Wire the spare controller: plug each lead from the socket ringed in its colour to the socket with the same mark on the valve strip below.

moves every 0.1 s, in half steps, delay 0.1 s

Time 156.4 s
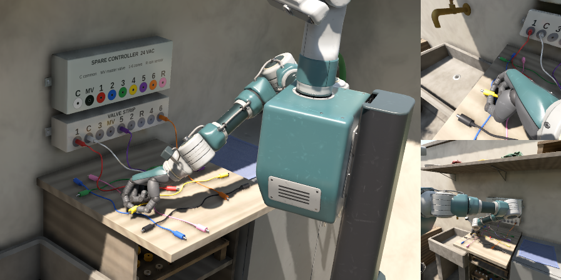C523 R468715635475589461417500555000t518536605i518558607m507545563r490543556l478542551e558633685

R543410545505544495500t501511495i502489495
R544412549503546495500t501513493i501487493
R544424559503546495500t502515491i503486491m500500501l500499500
R544436569503548497500t502517490i503484490
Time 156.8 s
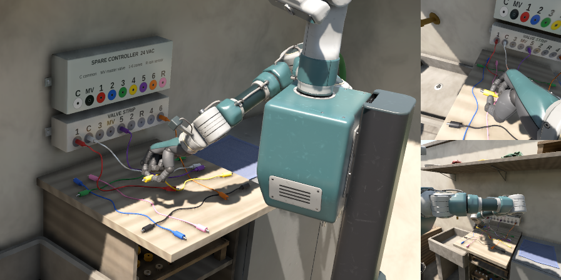C523 R476696645467590473437500578001t518536606i518558608m507545562r490543555l478543551e570625686

R541450583500548500500t503518489i504483489
R541460591500548502500r500500501
R542466598500550502500t502516490i503484490
R540468597502550500500t502513492i503487492m500500499
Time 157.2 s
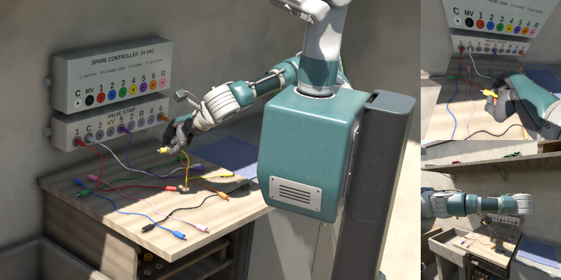C523 R485685663460591486468500595001t518536606i518558607m507545563r490543555l478542551e584623685

R533472598502550502500t502515491i503485491
R525478598502550502500t502517489i504484489
R508494600502550502500t502516490i504484490r500500499
R490508600502550502500t501513492i503487492
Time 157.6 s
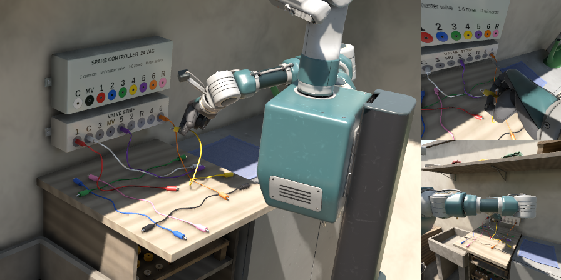C523 R492679686456590502505500600001t518536606i518558607m507545562r490543556l478542551e591623684

R477516601502550502500t501515491i503485491
R473522601502550502500t502517490i504484490m500500501
R469530591503546503500t502518489i504483489
R464538578504538501500
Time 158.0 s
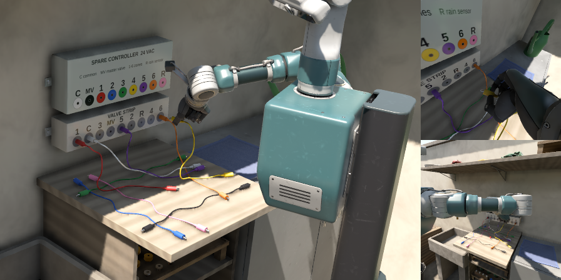C523 R488682709458589518540501591001t518536606i518558607m507545562r490543555l478542550e579623686

R461540565507530497500
R461540555510524494500e405492495
R466534540517518489500e406490489
R471518528522512484500
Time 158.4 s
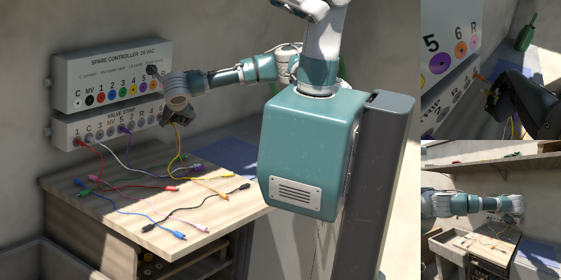C523 R481692724465589530561497579001t518536606i518558607m507545563r490543555l478541550e561625686

R483514513518508486500
R493506505512504490500t502514492i503486492m500500499
R500502500t501510495i502490495r500501499l500501500
Rt501507496i502492496r500501500
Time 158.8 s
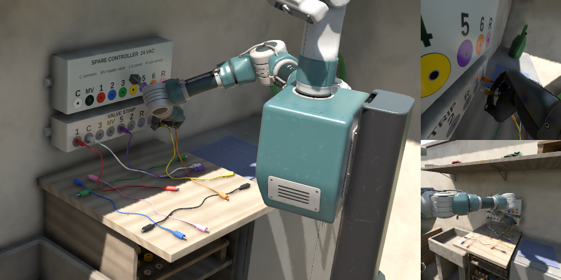C523 R476695729476587543565482574001t518536606i518558607m507545563r490543555l478541550e548626683

Rl501500500
Rt501508496
hold
R498498500500502500500
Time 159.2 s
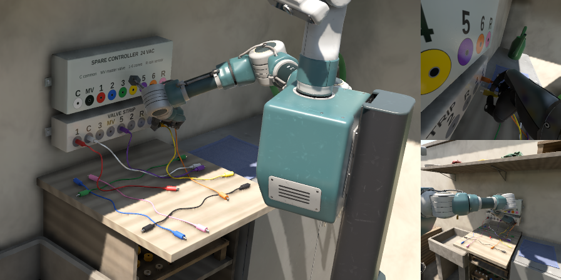C523 R477695729476587544565481573002t518536606i519558608m507545562r490544555l478542550e548626683

R494496501498506498500
R491494502497508495500
R489494502497508495500
R493496503497506497500
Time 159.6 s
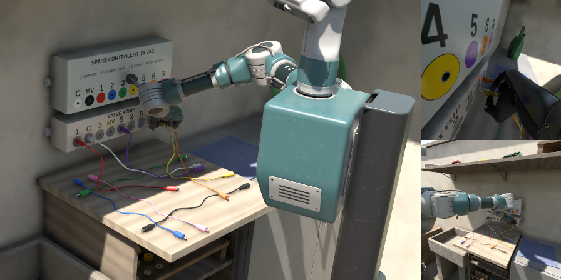C523 R475694730479588543567481571002t518536606i519558608m507545562r490544555l478542550e545626682

R495498503
R497498503502500502500
R496498501505498503500
R496496501505498505500t502511494i501490494m500500501
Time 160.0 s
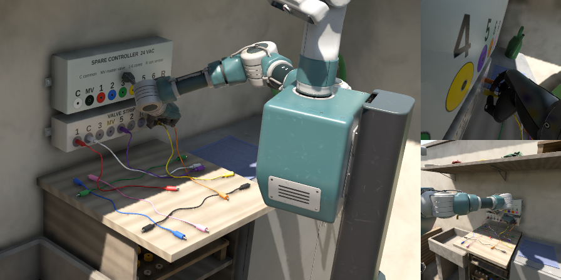C523 R474694731481588543569481570001t518536606i519558608m507545562r490544555l478542550e543627682

R496498501505498505500t502513493i501488493r500499500
R496498501505498505500t503515491i503486491
R495498503t503517490i503484490
R495498503503500503500t504519488i504483488
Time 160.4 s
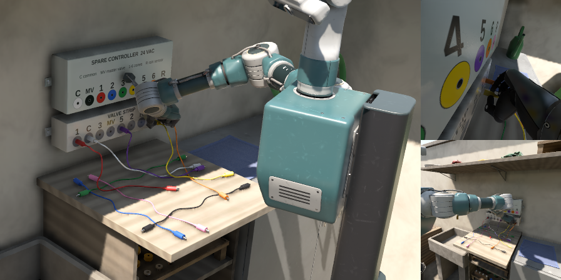C523 R473694731478586545569481570001t517536606i518558608m507545563r490543556l478542550e543627682

Rt504520488i504482488
R496496501i504482487
hold
hold
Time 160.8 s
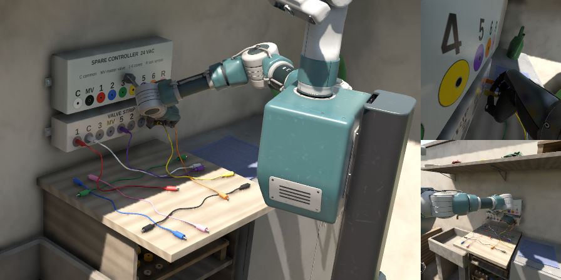C523 R473694732477585547569481570001t517536605i518558608m507545563r490543556l478542550e543627682

R494496501
R491498502t504520487i504481487
R489498504
R489496504
